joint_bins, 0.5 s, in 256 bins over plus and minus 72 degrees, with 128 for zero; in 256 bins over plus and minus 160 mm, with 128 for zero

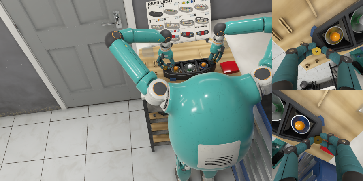R joints 103 63 -82 120 99 -80 131, 393 -134 968, 0 1 -100, 60 -80 -1, 13, tips 0 -17 144, 12 14 146, -12 13 146. L joints 121 65 -106 120 -73 67 -52, 391 155 969, -2 1 -100, -56 -83 0, 18, tips 0 19 144, 12 -12 144, -12 -21 147. Torso joints 466. Base. Camera -637 251 2099, 61 7 -79, -5 -99 -12

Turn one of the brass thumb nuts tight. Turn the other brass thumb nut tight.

128 128 128 128 128 128 128 0 128 128 128 128 127 127 128 129 128 128 128 128 128 128 128 128 73 128 131 128 128 121 130 128 126 128 128 128 128 128
